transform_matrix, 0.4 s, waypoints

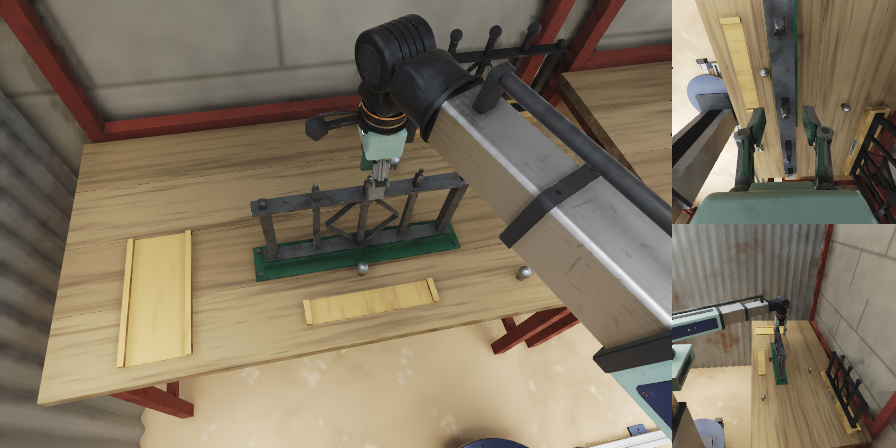R 313 -625 255, 1 -1 -100, -2 -100 1, 48. Base. Camera 461 -245 761, -12 -51 -85, -98 19 3
matrix: 1.000 -0.023 0.005 0.313 -0.023 -1.000 -0.007 -0.625 0.005 0.007 -1.000 0.255; gripper: 0.048
base: 0.000 0.000 0.000

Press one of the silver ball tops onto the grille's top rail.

matrix: 0.923 -0.379 0.062 0.264 -0.375 -0.925 -0.063 -0.584 0.082 0.035 -0.996 0.291
